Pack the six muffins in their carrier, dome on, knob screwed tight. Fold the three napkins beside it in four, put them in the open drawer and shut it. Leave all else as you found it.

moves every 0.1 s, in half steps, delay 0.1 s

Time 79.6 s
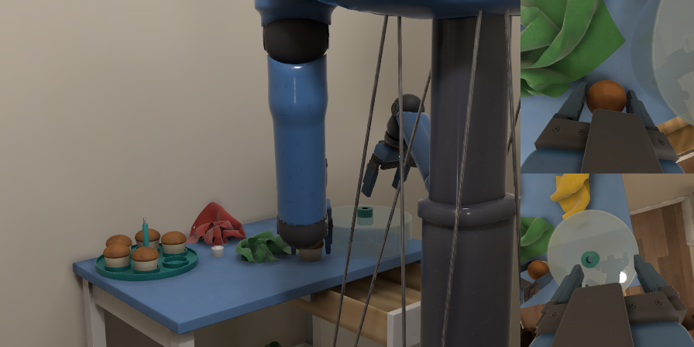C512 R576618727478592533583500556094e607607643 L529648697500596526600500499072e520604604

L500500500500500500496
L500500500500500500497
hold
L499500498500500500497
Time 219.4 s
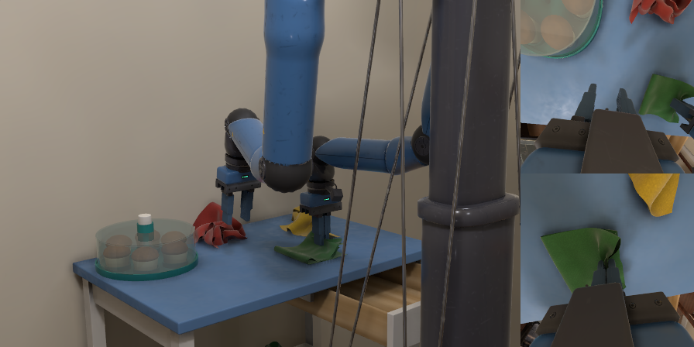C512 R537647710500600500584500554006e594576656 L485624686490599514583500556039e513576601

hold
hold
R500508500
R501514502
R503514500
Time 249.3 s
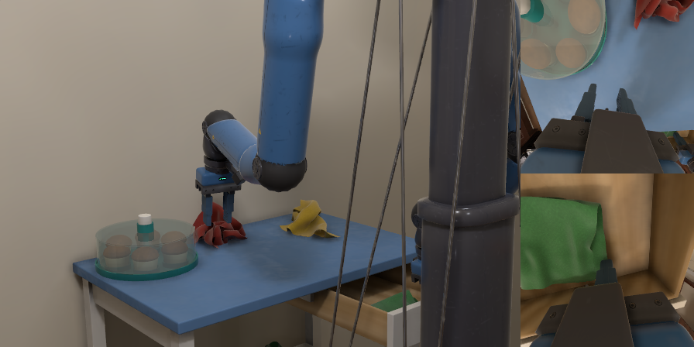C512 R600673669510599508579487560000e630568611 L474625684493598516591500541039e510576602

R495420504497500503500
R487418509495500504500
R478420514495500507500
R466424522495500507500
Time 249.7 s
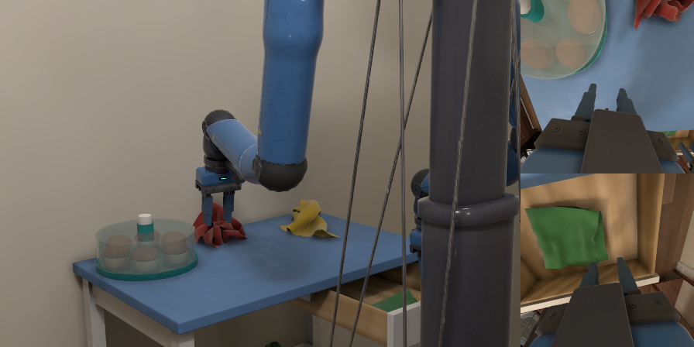C512 R597657670507600506579491561036e631566606 L474625684493598516591500541039e510576602

R457430527494500505500
R456438528494500505500
R459446525494500508500
R469460519
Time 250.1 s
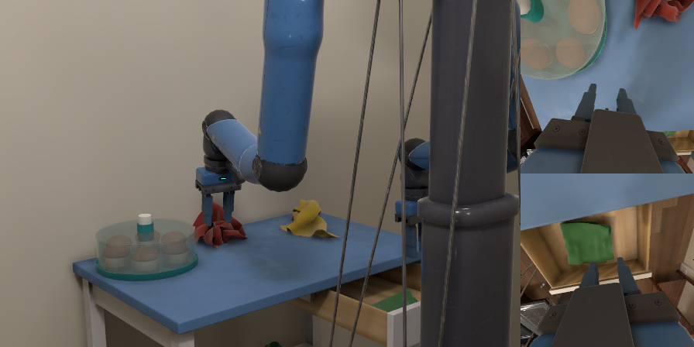C512 R588641677502600501579498561036e629568610 L474625684493598516591500541039e510576602

R479472513498500504500
R490484506
hold
hold
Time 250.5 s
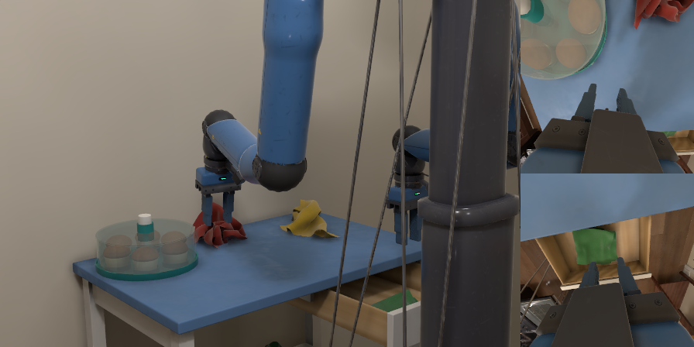C512 R585637678500600500579500561036e628569612 L474625684493598516591500541039e510576602

hold
R500488506501494502500 L515496508499492498494
R499474511503488503500 L530492519497482497500
R500464516504486505500 L541490525497474497500
R500458518505482506500 L550488530496468495500
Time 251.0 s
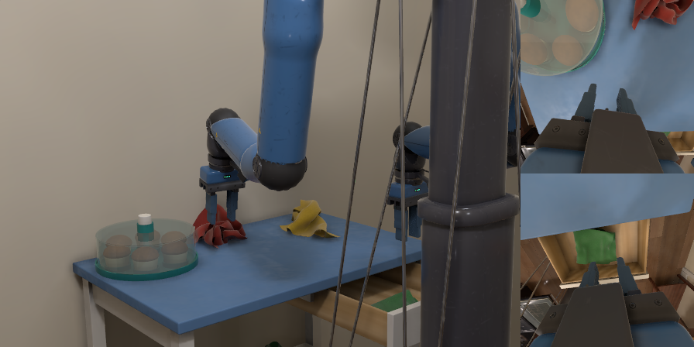C512 R585634679499600501576500565036e627569611 L478624686493599515588499547039e510575604

R499454520507480508500 L553486533495466494500
R500454521507480508500 L553486533495464494500
R500456521507480508500 L553486533495464494500
R498456523505480506500 L554486532495466494500
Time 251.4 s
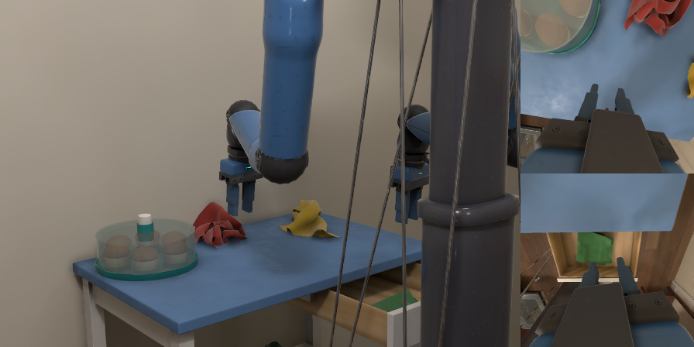C512 R585625684493600506566501575036e624569610 L489621693493599509573499569033e511573611

R500460524508480503500 L554486532498466494500
R500466524510482502500 L554486532498466494500
R500470524508482501500 L553486533496466493500
R501470526510480499500 L553486533495464494500
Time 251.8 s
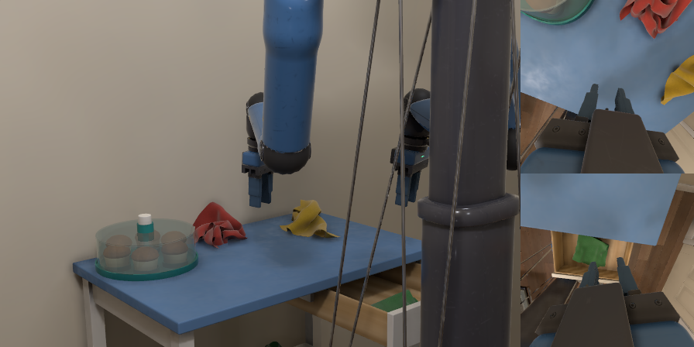C512 R584616689488599510554498584036e621570610 L501618701495600505552498585033e514570619

R501470526510480499500 L553484533495464494500
R500472527510482499500 L553482536498466494500
R500472527511482498500 L553478539499466496500
R501472526511480498500 L555476542499464498500
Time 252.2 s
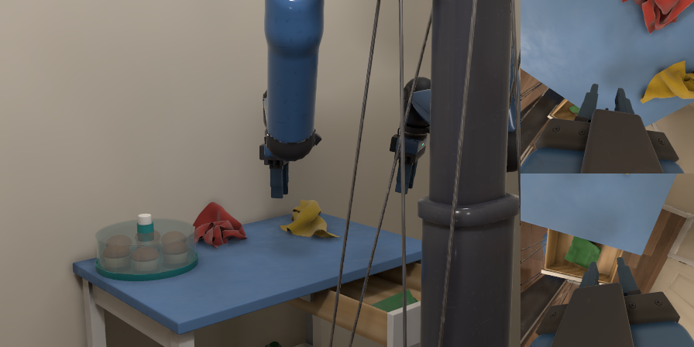C512 R584608696487598517539490591036e618572614 L514614709499600500524500597033e517564631

R501472526511482501500 L554472543500464500500
R500472527511482501500 L552468545500466500500
R500472527510480499500 L552468548502466499500
R501472528510480499500 L552468548502464499500
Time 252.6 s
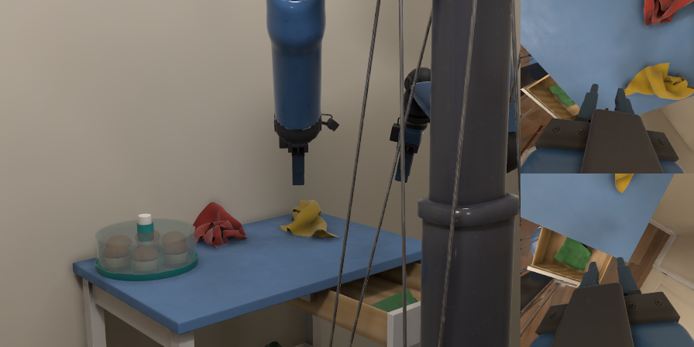C512 R584602701484596523525481595036e615573617 L526608719499600500497500600033e522557642

R500472527510482499500 L552468548500464500500
R498472525510482499500 L552468548500466500500
R500472527513482499500 L552468548500464500500
R501472526513482499500 L552468548502464499500
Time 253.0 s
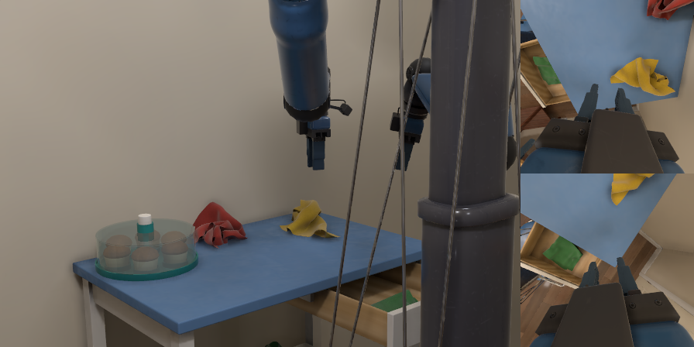C512 R584596708481594528511474596036e612575621 L538601730500600499470501595033e528545653

R501474523510482499500 L548468543502468499500
R500476521507484499500 L543472537500472500500
R499482517506488500500 L532480528500478500500
R499488511506492500500 L521486521502484499500
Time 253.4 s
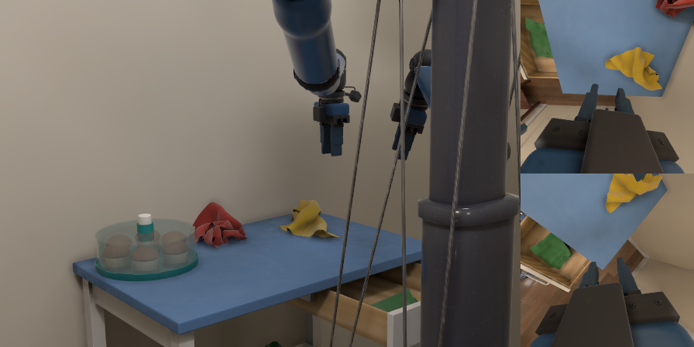C512 R584590713478592532499466594036e610576626 L548595739500600499448501585033e534530662

R500492506 L511492512
hold
R499498498500500500500
hold
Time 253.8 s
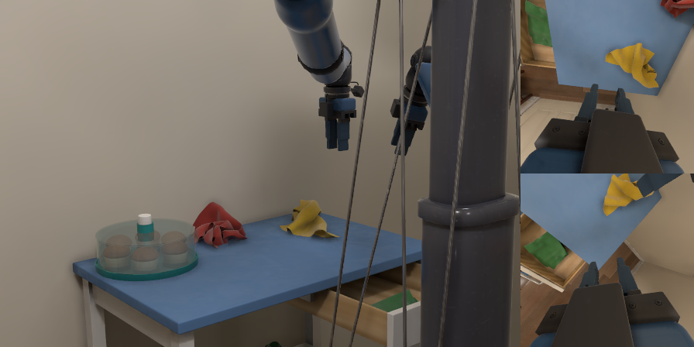C512 R584589714477591534496465594036e610576627 L550593741500600500444500583033e534527663

R500502500
R502506499e500506500 L500506500e502508499
R502514499e500516500 L500516500e502518499
R500524500e498528501 L500526500e502528499
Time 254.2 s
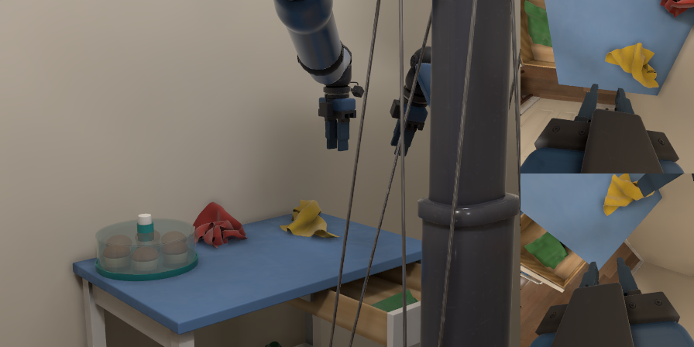C512 R584590714477591533496465594036e610578627 L550595741500600500444500583033e534529663

R500534500e500536503 L500534500e500536500
R500544500e502540499 L500542500e500540500
R500552500e502540493 L500550500e501538502
R500550500e500540494 L500548500e501538502
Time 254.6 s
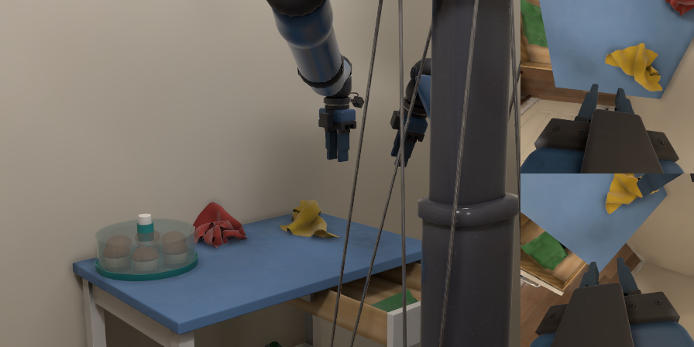C512 R584599714477591533496465594036e610586626 L550603741500600500444500583033e534537664

R500542500e500540500 L500542500e500540500
R500538500e500540500 L500538500e502542499
R500540500e500540500 L500540500e502540499
R500542500e500540500 L500542500e500540500
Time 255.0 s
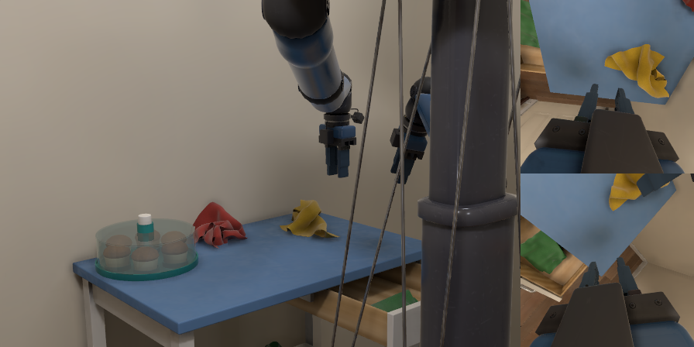C512 R584609714477591534496465593036e610595626 L550613741500600500444500583033e534546664

R500538497e500540500 L500538500e502542499
R500538497e500540500 L500538500e502540499
R500540500e500540500 L500540500e500540500
R500538500e500540503 L500538500e502540499
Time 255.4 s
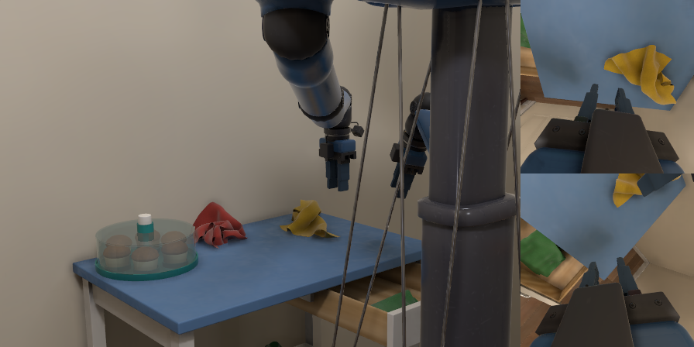C512 R584618714477591533496465594036e610604626 L550622741500600500444500583033e534555664

R500538500e500540503 L500536500e502542499
R500540500e500540500 L500540500e502540499
R500540500e500540500 L500540500e500540500
R500540500e500540500 L500540500e502542499
